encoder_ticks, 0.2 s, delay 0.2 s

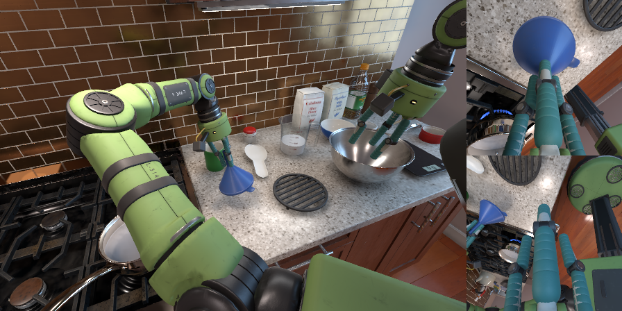R joints 120 10 -84 75 -60 92 -111, 449 65 294, 3 27 -96, 4 -96 -26, 46. L joints -27 120 19 86 -46 78 -148, 454 402 152, 4 -28 -96, 48 -84 26, 17. Torso joints 723. Camera -31 149 552, 74 36 -57, 41 -91 -3
3413,2157,1087,2899,1367,3092,788,46,1744,3417,2262,3025,1527,2938,360,17,723

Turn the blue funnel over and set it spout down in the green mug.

3344,2195,1136,2911,1342,2951,741,46,1712,3367,2328,2898,1707,3015,348,0,723
